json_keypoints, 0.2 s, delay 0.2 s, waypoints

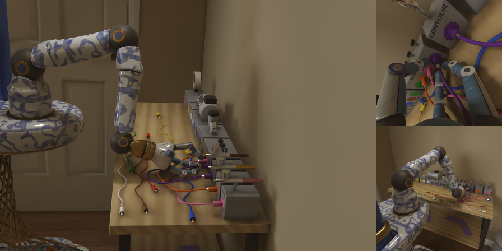R 613 -211 34, 95 1 -32, -32 1 -95, 24, tips 0 -32 146, 12 7 147, -12 7 146. Base. Camera 405 -1501 660, 13 93 -35, 99 -11 6
{"arm": {"points": [499.4, -212.5, 72.2, 620.3, -211.1, 55.2, 606.3, -210.4, 13.3], "thumb": [0.0, -31.8, 146.1], "index": [12.5, 7.1, 146.7], "middle": [-12.0, 7.3, 146.3]}, "base": [0.0, 0.0, 0.000]}

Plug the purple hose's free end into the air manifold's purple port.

{"arm": {"points": [505.2, -212.0, 99.2, 620.6, -210.3, 59.3, 598.5, -209.9, 20.5], "thumb": [0.0, -32.1, 145.0], "index": [12.1, 7.0, 146.7], "middle": [-12.6, 7.2, 146.1]}, "base": [0.1, 0.0, 0.000]}
